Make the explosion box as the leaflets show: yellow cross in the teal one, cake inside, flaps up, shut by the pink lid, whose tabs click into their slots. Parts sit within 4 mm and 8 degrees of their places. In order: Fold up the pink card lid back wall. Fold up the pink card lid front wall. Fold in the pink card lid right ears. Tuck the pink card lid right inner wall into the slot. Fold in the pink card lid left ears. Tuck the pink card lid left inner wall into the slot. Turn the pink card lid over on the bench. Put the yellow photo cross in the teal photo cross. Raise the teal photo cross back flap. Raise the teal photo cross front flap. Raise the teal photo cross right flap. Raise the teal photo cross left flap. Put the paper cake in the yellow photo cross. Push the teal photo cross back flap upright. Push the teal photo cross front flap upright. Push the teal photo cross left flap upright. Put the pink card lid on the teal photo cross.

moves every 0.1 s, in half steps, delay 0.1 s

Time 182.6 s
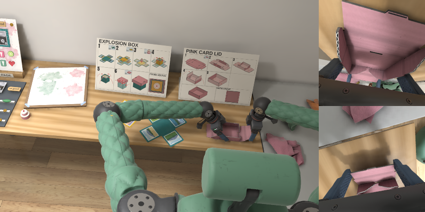C548 R642821493500600500490500400090e728723410 L612825496567574494509500600100e460752458

R477480498
R477482498501500501514
R483488498
hold
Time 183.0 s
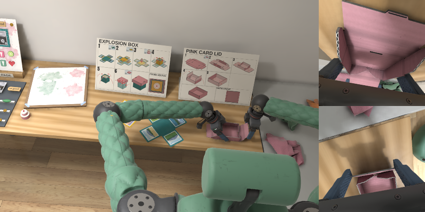C548 R638817493500600500490500400092e727722412 L612825496567574494509500600100e460752458

hold
hold
hold
R530494497500504500460
R556492494499512501460
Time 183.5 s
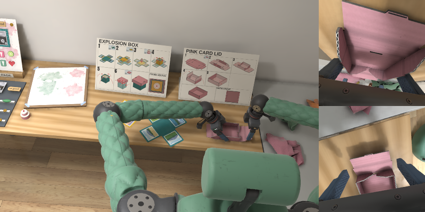C548 R638817493500600500490500400104e727722412 L612825496567574494508500600100e460752458

R558496490496538504460
R536500487493564507460e513508482
R519502488492578509460e508510488 Le513512501
R514502488492584509463e508516485
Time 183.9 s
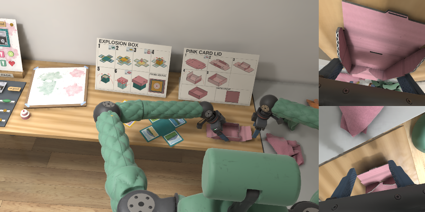C548 R647817492496600498466497406062e732722405 L612825496567574494508500600100e459753458

R511500488492584509500e509512487
R511508485492584509500e510516482
R512504487492584509500e513516480
R514498491493584510500e510506482
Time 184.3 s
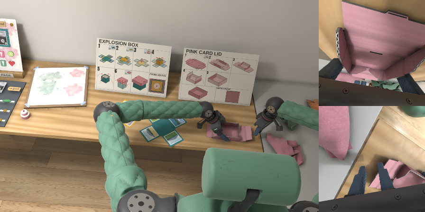C548 R650818489488599497419489442025e735725399 L612825496567574494508500600100e460752458

R512506489491582510500
R510506492492578512500
R497520494495552512500
R487532496499528513500
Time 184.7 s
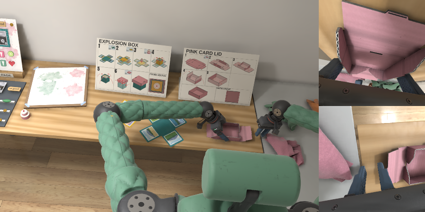C548 R653819488481598500402481491025e739726393 L612825496567574494509500600100e460753458

R470516500504510514500 L497498497
R458494502506504514500
R449478502509502517500e492506512
R446478503512504519500
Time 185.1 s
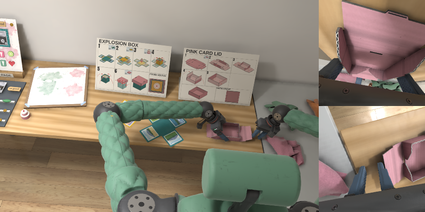C548 R650823488472596504405472510025e739729391 L612825496567574494508500600100e459753458

R443484503512504519500
R450486501511504518500
R455484502513504515500
R459488501513504512500
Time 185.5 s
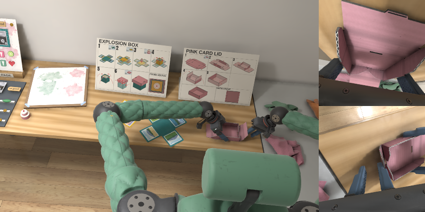C548 R638819489459590513410458510025e740730391 L612825496567574494508500600100e459752458

R462492500513506509500
R463496502515508508500 L500498497500500500500
R465498500516508503500
R465500500515506498500e488504522
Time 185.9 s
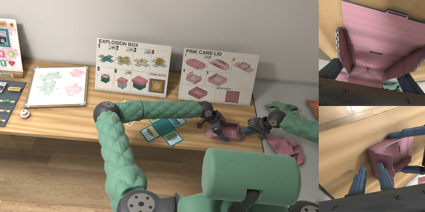C548 R631818490454586524413451509025e740732390 L612825496567574494509500600100e459753458

R474504498512506484500
R486508498511506473500 L503498497
R491508498512506465500
R497508497512506463500
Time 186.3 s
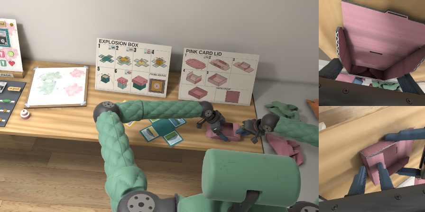C548 R627819490463587534409458509025e738732393 L612825496566575494509500600100e459753458

R497508497512504463500
R500510497515504462500
R497510497515504462500
R498512496514504464500e461508551
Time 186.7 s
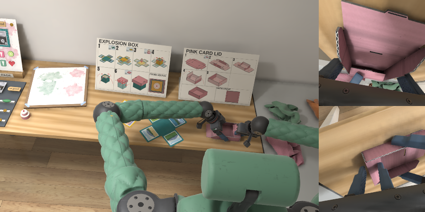C548 R626821490484590542403478509026e734733400 L612825496566574494509500600100e460752458

R499514499509502476500
R501516499505500486493
R506512497502500491500
R507504495501500496487
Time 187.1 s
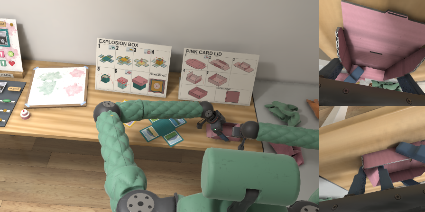C548 R626823490503587549401498510026e729734407 L612825496567574494509500600100e460752458

R507500498
R506500497499500499492
R506500497
R501500499
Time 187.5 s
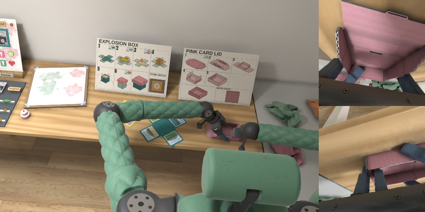C548 R627824490505586550400500510011e730734406 L612825496567574494509500600100e460752458

hold
hold
L499498499500500500510
hold
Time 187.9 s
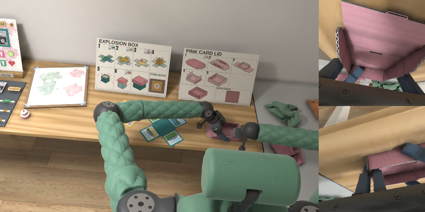C548 R628824490505587550400500510008e730734406 L612825496567574494509500600100e460752458

hold
hold
hold
hold
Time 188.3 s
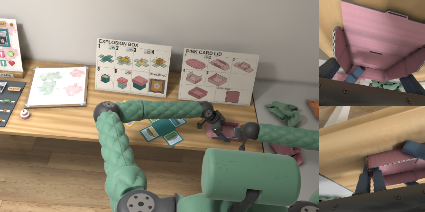C548 R628824490505587550400500510008e730734406 L612825496567574494509500600110e460752458

L500484497
L501460499
L509442502500502500500
L517442505e522482512
R500500497 L532458510500502500460e538488515
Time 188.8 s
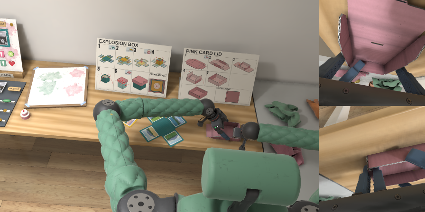C548 R628824490505587550400500510008e730734406 L613821496567574494509500600110e460750459

L542476516500500500460e553500516
L550488519500500500460e559512513
L552492520501500499460e564516512
L548500516501500499460e561518510
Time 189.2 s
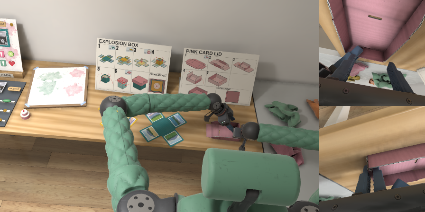C548 R628824490505587550400500510008e730734406 L621814499566575493510500600062e468747461

L536512511500500500460
L524518503
L510518501
L501512499
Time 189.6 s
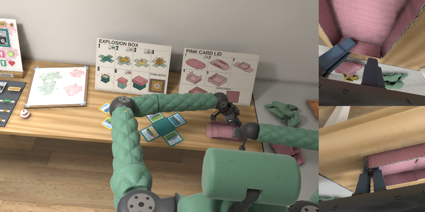C548 R628824490505587550400500510008e730734406 L630816502566575493510501599000e477749463

L496514499
L496522499
L499528499
R500500497500500500507 L499530499
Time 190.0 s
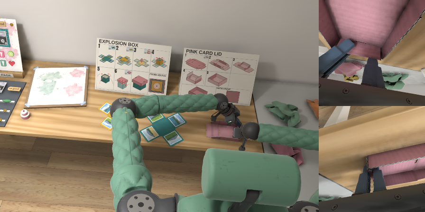C548 R628824490505587550400500510008e730734406 L630817502567574493510500599000e477751462

hold
hold
hold
hold
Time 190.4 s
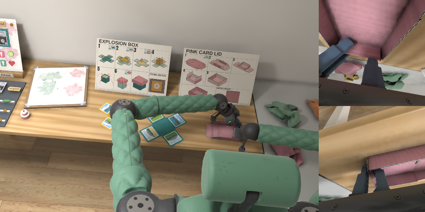C548 R628825489505587550400500510015e730735406 L630817502568573493510500599000e477752462

hold
hold
hold
R500494500
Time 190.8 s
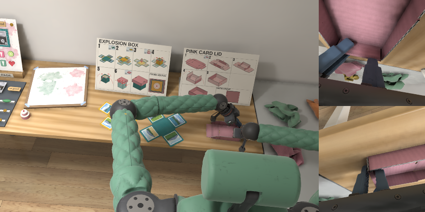C548 R628825490505587550400500510015e730735406 L630817502568573493511500599000e477752462

hold
hold
hold
R500472500500500500509 L500510497
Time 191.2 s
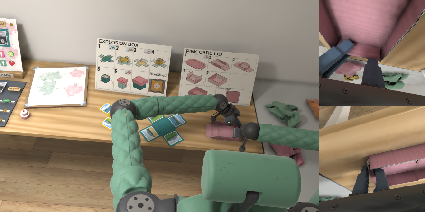C548 R628824490505587550400500510015e730734406 L630817502568573493511500599000e477752462

R500450500500498500515 L499494499e512490505
R499444501500484500500e510466492 L487478499
R493456502499466499500 L469464499
R489468506498444496500 L439460499502498504500
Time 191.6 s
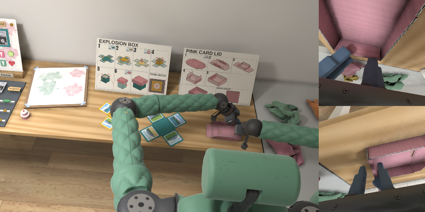C548 R628818490502587550400500505030e731731404 L630816503567574493510501599000e477749463

R485484505498430496500 L422470497502500510500
R486492509497422497500e505470494 L422486494504500525500e475450504
R488496511497424497500e499468504 L434500489503500538540e506430514
R492496509497426497500 L444502487504500547540e529424518
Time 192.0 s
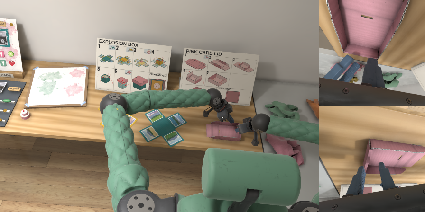C548 R626814492486588546405502468030e734724400 L618811503563577494510500600000e466742462

R492496506497428497500 L445506486502500548540e536430517
R490494505497430497500 L447504484504502547540
R490494505497430497500 L445502486505500545540
R489496503497432497500 L447500487504500544540
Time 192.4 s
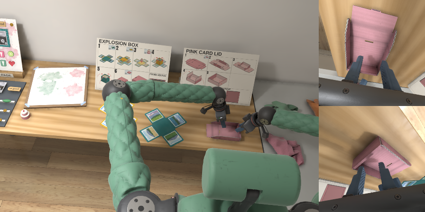C548 R625813494465589528439502420030e734718402 L605812500532595497510500600046e470725465

R482502502500432506500 L451502485503500541540
R476512503502436518500 L457500488502500537524e549466509
R469526502504458534500 L473500491503500524500
R465532500506482541500
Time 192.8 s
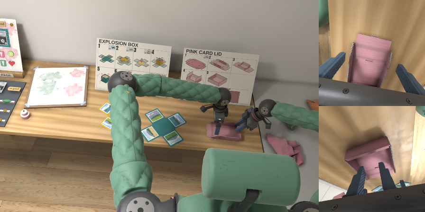C548 R622814495452587508482500402030e731722405 L595813498505600500509500600110e477715467

R474540498506496532500
R487534499 L499494499
R494534497502502504500
R496532496
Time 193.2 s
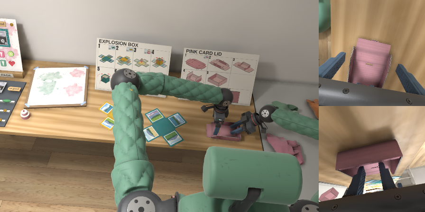C548 R617822496434575506490500400030e731734403 L594813498500600500510500600110e479713467

R497520497500500500500
hold
hold
hold
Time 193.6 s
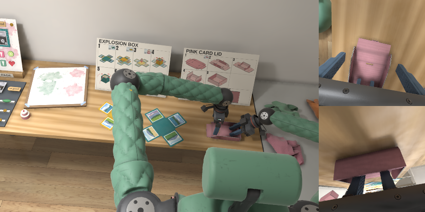C548 R617825496433574507490500400030e731737403 L594813498500600500510500600110e479713467

hold
hold
L501516499
L506536500
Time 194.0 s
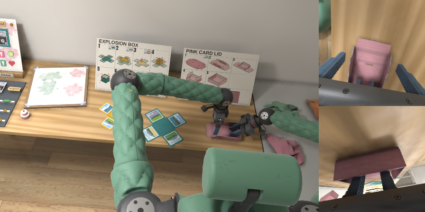C548 R617825496433574507490500400030e731737403 L594813498500600500510500600110e479713467

L507546498
L506540500
L501534499
L499528499e517520502
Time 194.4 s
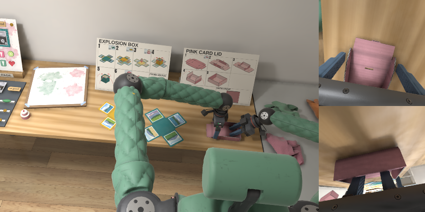C548 R617825496433574507490500400030e731737403 L595821498500600500510500600110e481719467

Le513514501
L499500499
hold
L499500499500500500460
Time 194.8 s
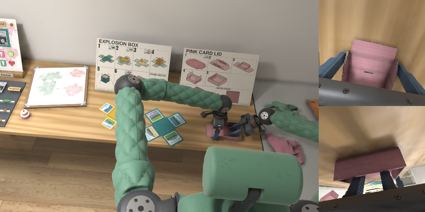C548 R617825496433574507490500400030e731736404 L595825498500600500510500600110e482720467

L499498499500500500460
L499496499500500500460
L499496499500500500490
L499496499500500500490
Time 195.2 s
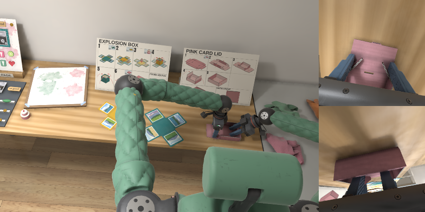C548 R617825496433574507490500400030e731737404 L595825498500600500510500600070e482721467

L499498499500500500490
L499498499500500500490
L499498499500500500472
hold
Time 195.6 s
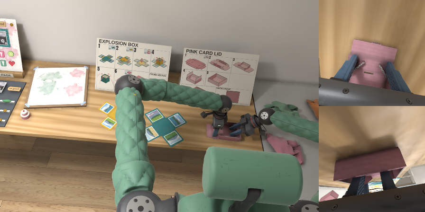C548 R617825496433574507490500400030e731737404 L595825498500600500510500600062e483721467

hold
hold
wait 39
L501496499
L515496498
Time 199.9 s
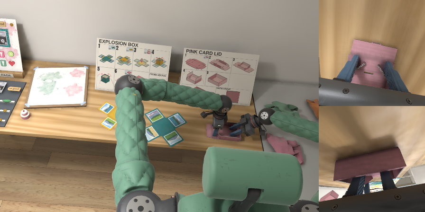C548 R617825496433574507490500400030e731737404 L595825498500600500510500600056e483721467

L531496496
L541498494
L542498495e545512503
L542498495e548508503
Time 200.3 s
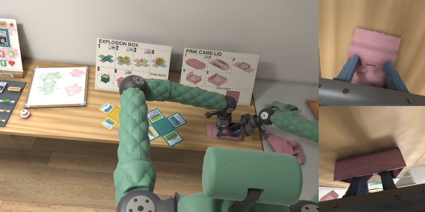C548 R617825496433574507490500400030e731737403 L601825497500600500510500600056e487722468

L538498494500500500509
L524498497
L511498497
hold
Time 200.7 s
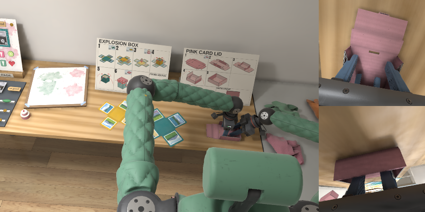C548 R617825496432573507490500400030e731737403 L608825497499600500510500600065e495722468

L496498499500500497490
L477496501
L455496502
L434494505500500500492
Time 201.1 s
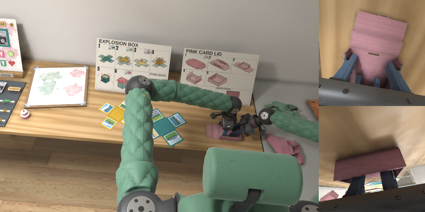C548 R617825496432573507490500400030e731737404 L606825497500600500509500600055e493722468

L420496505e443496494
L420496505
L434496505500500500540
L460498502500500500540
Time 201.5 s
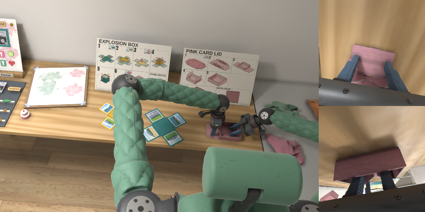C548 R617825496433574507490500400030e731737403 L591825498500600500510500600066e480720467

L480498501500500500527
L494504497
L499510499
L499512499
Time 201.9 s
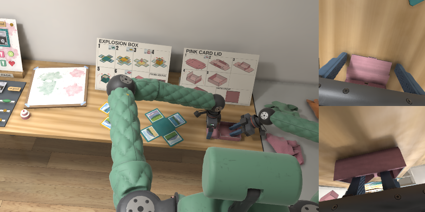C548 R617825496433573507490500400030e731737403 L587826499500600500510500600104e475720466

L499506499
L499502499
hold
L499502499500500500484
hold
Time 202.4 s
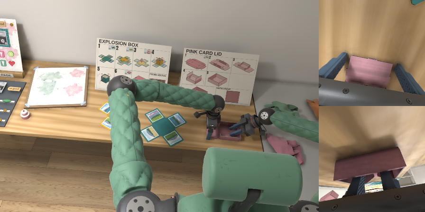C548 R617825496433574507490500400030e731737404 L587827499500600500510500600104e475721466

hold
hold
L499498499
L499490499500500500497
L500482497e509494502
